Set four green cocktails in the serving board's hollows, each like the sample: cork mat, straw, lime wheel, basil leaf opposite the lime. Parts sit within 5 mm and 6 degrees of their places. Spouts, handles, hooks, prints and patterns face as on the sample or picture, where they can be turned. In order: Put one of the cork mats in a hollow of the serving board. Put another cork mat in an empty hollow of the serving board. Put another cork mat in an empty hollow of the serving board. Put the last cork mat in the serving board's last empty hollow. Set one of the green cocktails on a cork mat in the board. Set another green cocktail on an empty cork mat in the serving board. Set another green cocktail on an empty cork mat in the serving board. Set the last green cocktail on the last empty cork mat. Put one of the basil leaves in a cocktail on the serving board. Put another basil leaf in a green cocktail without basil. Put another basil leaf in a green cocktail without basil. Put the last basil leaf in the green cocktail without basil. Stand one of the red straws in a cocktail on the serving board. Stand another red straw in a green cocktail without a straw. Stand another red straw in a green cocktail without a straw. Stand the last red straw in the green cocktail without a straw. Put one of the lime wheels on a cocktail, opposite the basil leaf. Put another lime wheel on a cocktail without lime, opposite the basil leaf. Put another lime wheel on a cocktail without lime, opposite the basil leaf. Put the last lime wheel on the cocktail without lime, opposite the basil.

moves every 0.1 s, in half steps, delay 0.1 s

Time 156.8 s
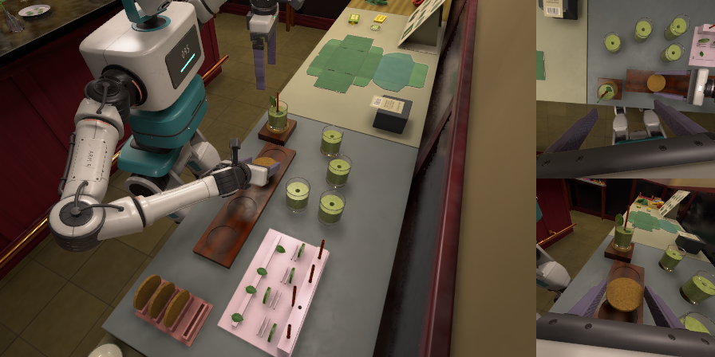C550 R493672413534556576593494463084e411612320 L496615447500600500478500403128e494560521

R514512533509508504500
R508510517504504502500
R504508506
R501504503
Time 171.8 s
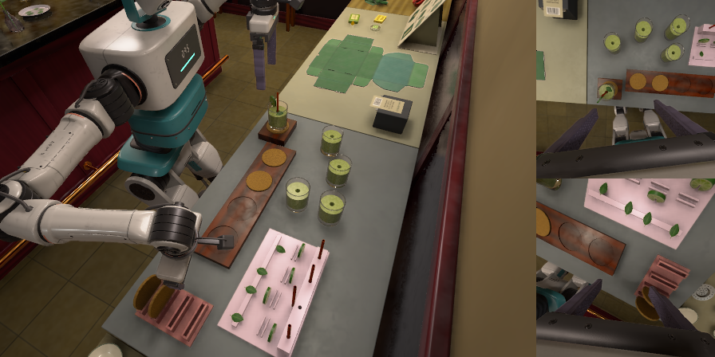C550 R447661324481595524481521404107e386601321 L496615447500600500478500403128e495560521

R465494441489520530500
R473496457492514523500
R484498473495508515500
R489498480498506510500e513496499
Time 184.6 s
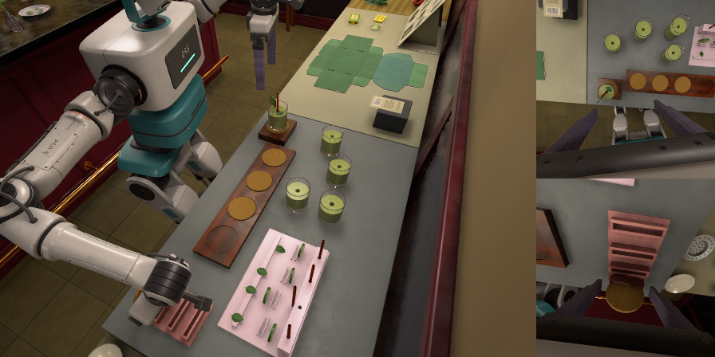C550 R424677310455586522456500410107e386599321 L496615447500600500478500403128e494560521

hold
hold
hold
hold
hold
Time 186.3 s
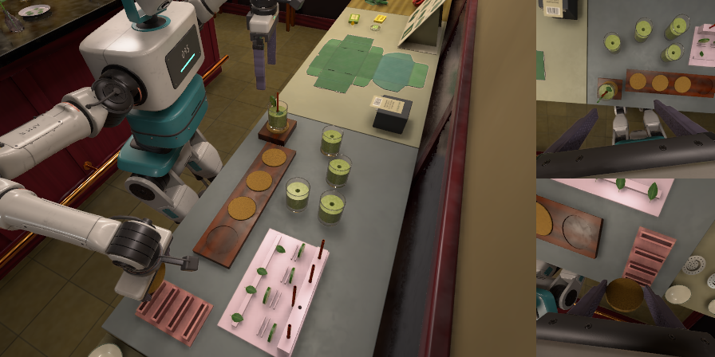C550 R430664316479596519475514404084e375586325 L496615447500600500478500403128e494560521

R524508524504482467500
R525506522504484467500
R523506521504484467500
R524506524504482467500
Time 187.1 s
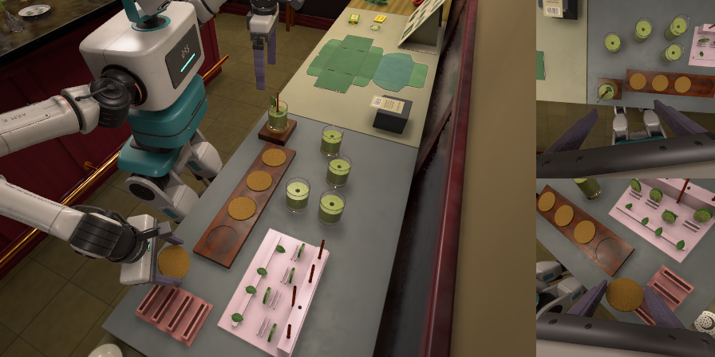C550 R441667327523594526512523403084e359581335 L496615447500600500478500403128e494560521

R522510523504482467500
R522510523504482467500
R520510524504482467500
R521510522504482467500
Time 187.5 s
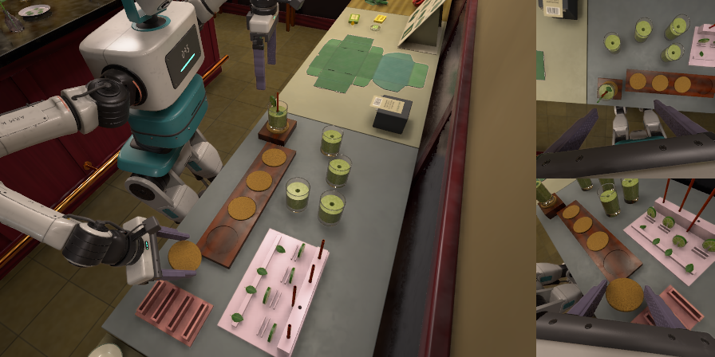C550 R446669332541585533530522407084e354585337 L496615447500600500478500403128e494560521

R520508524504482467500
R520508524504482467500e484544506
R518508523504482467500
R518508523503482469500
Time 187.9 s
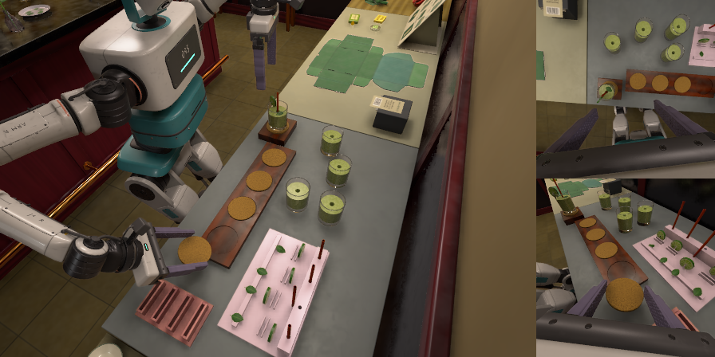C550 R450671337556571542547514413084e350592339 L496615447500600500478500403128e494560521

R518508523503482469500
R518510523502484470500
R516510523503486473500
R514510517502490481500
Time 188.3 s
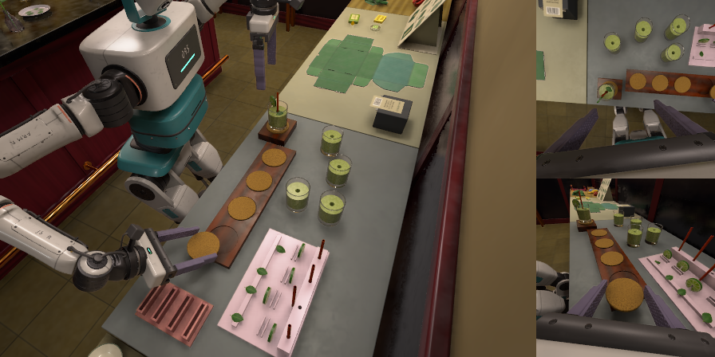C550 R454673342565555552560504420084e350602339 L496615447500600500478500403128e494560521

R510510511500494489500
R507508508
R505506504
R501504503500500500500
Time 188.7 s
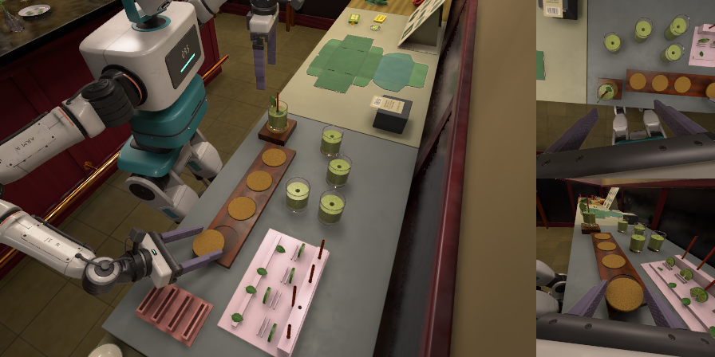C550 R456675345567550555563500422084e351606338 L496615447500600500478500403128e494560521

hold
hold
hold
R513504510
R526510520
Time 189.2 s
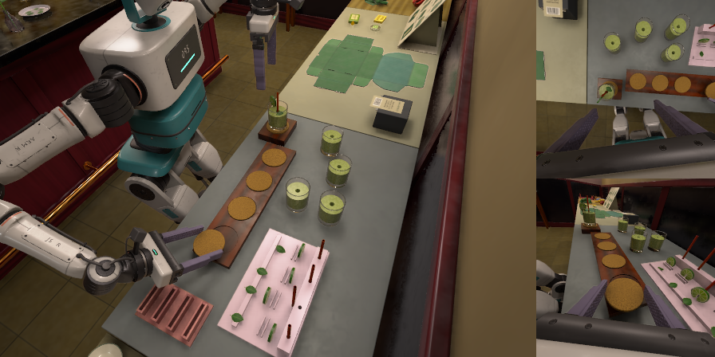C550 R456676345567550555563500422084e352606337 L496615447500600500478500403128e494560521

R532514527
R532514527
R521514516
R508512506500500500514
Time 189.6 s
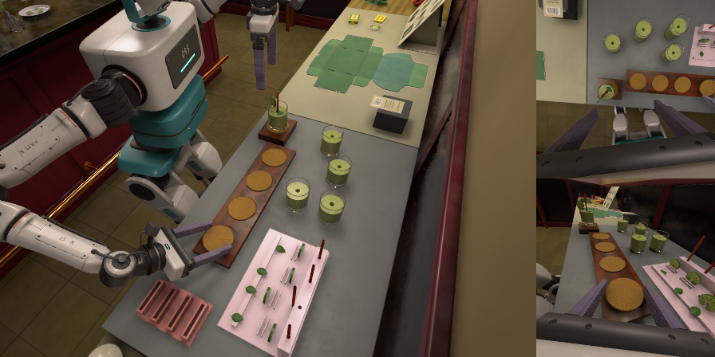C550 R463678350567550555563500422084e356607334 L496615447500600500478500403128e494560521

hold
hold
R500500500
R502498501
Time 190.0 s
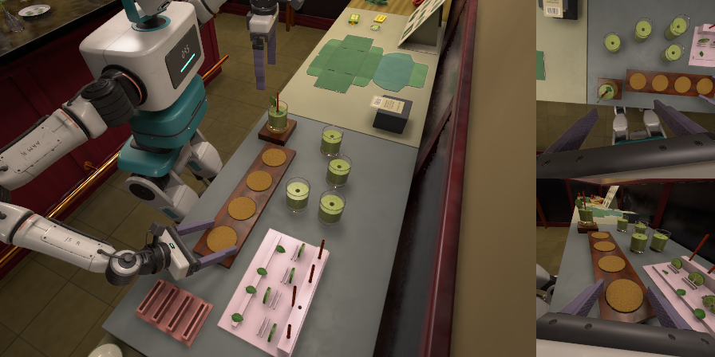C550 R464680351567550555563500422098e357607333 L495615447500600500478500403128e494560521

R504488502
R512474503498500504500
R530464507493502510500
R551458514488504517500e527468479
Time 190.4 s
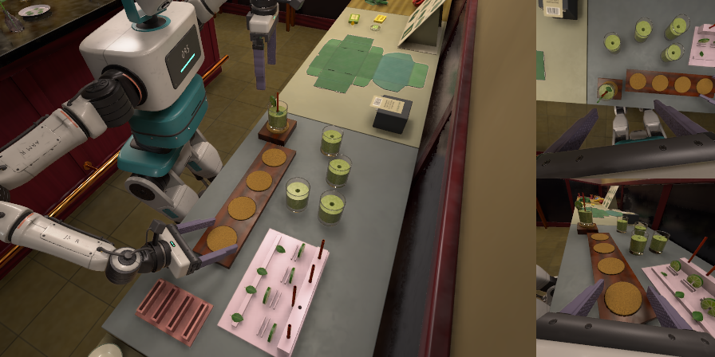C550 R465677351567551554563500422098e357606333 L495615447500600500478500403128e494560521

R571460519485504524500e556470464
R587466521483506528494e583478456 Le500496500
R592470524482506529500e604494455
R592470524482508529500e617510460
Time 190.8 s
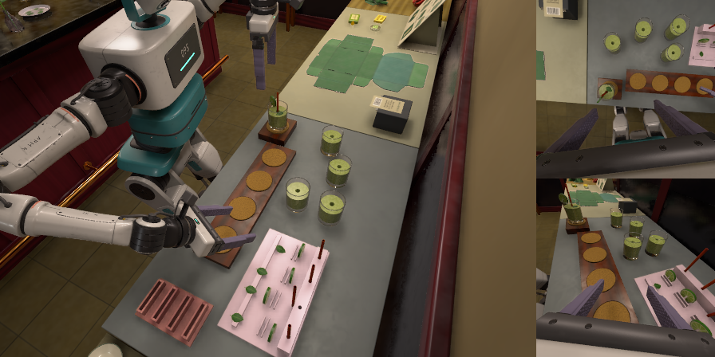C550 R479669355558567546561502421098e369600326 L495615447500600500478500403128e494559521

R594468520481510529500e633510468
R592472519479510528500e646506482
R594476520479508528500e660504495 Le500500500
R596482521481508529500e667498514
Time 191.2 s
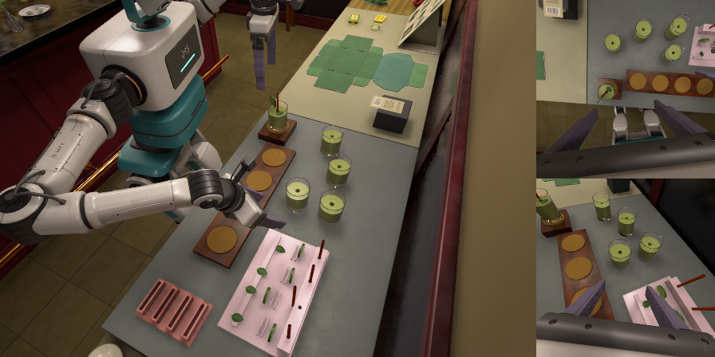C550 R500662360543584532556503417092e398601319 L495615447500600500478500403128e494560521

R595488523482508529500e666488535
R595488523481506529500e663478556 Le500498500
R594488525478506530500e658474578
R592490524479506528500e647470597
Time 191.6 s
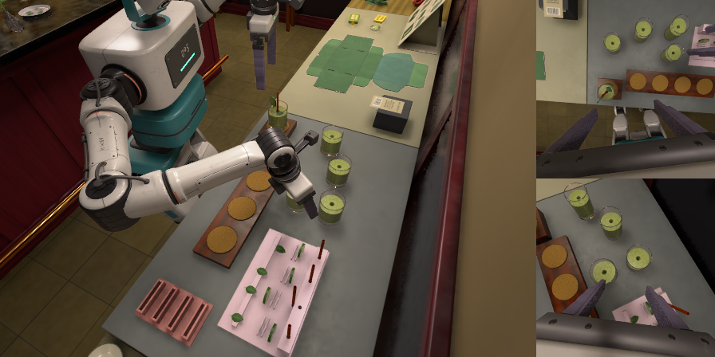C550 R521659365524595518551503414092e434599326 L496615447500600500478500403128e494559521

R581500521481506527500e625478607
R561510514483506523500
R535520509487504514500
R514524502492502507500
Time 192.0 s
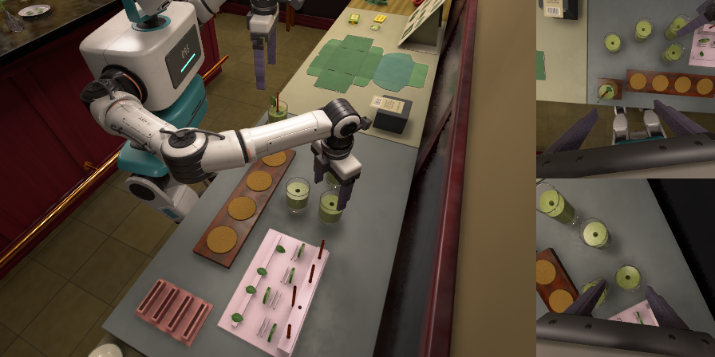C550 R536658369506600505547502412092e462595349 L496615447500600500478500403128e494559521

R502520496
R499512497
R501506498
hold
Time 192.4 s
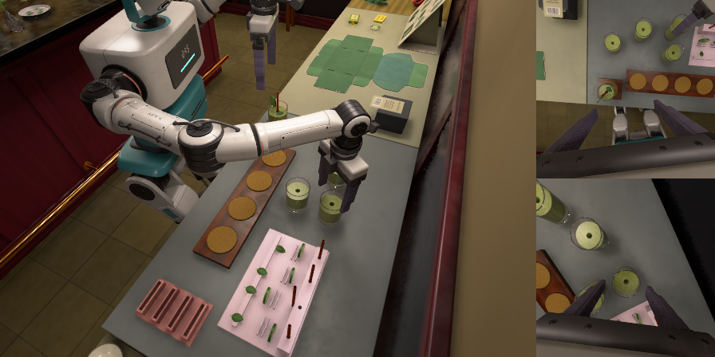C550 R539662369500600500545500411092e466596353 L496615447500600500478500403128e494559521

R500502500
hold
R500502500
R504514502499500502500
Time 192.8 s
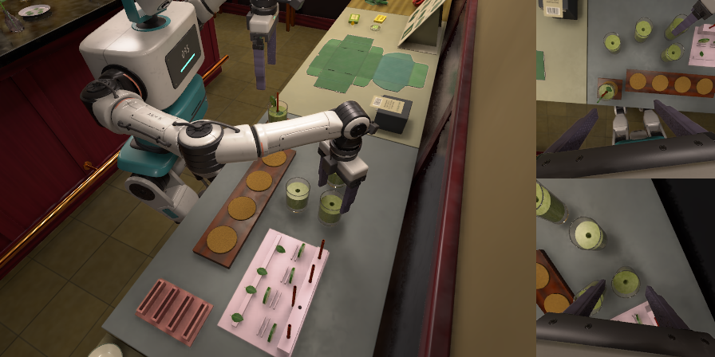C550 R539662369500600501545500411092e466596353 L496615447500600500478500403128e494559521

R505530502
R504550502
R502560501
R500552500
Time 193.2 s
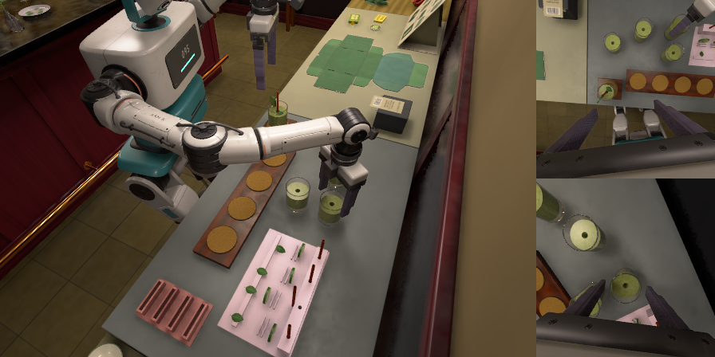C550 R540667370499600500545500411092e467599355 L496615447500600500478500403128e494559521

R501536498
R501516498
R500504500
hold
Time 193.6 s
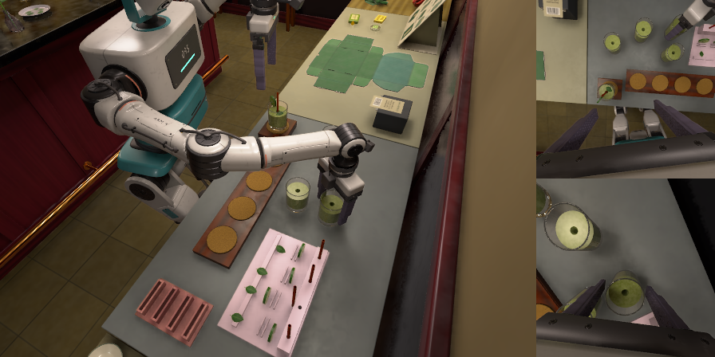C550 R540677369499600500545500411092e467603355 L496615447500600500478500403128e494559521

R500500500500500500473
hold
hold
hold
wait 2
